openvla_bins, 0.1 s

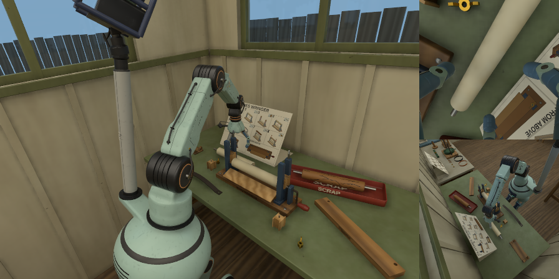R 152 31 1319, 9 90 44, 73 -36 58, 95, tips 0 -55 147, 48 28 147, -48 28 147. Base. Camera 740, -8 -89 -45

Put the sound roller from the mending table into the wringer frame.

128 133 132 128 128 128 170 128 128 128 128 128 128 128 128 128 128 128 128
